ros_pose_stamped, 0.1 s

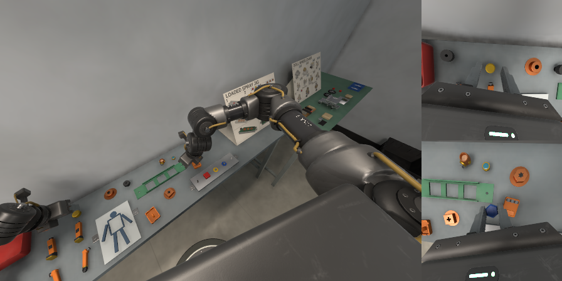R 507 -61 71, 32 22 -92, 56 -83 -1, 25. L 470 421 54, 43 6 -90, 12 -99 0, 42. Base. Camera 124 -29 631, 62 -24 -74, -36 -93 0
right_pose: {position: {x: 0.5066, y: -0.0611, z: 0.0713}, orientation: {x: -0.938, y: -0.284, z: -0.187, w: 0.063}}
right_gripper: {position: 0.0253}
left_pose: {position: {x: 0.4698, y: 0.4212, z: 0.0538}, orientation: {x: -0.973, y: -0.059, z: -0.222, w: 0.016}}
left_gripper: {position: 0.0421}
base: {forward: 0.0000, left: 0.0000, turn_left: 0.000}

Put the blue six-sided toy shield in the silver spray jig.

right_pose: {position: {x: 0.4936, y: -0.1188, z: 0.0702}, orientation: {x: -0.950, y: -0.244, z: -0.187, w: 0.051}}
right_gripper: {position: 0.0002}
left_pose: {position: {x: 0.4696, y: 0.4215, z: 0.0536}, orientation: {x: -0.973, y: -0.059, z: -0.222, w: 0.016}}
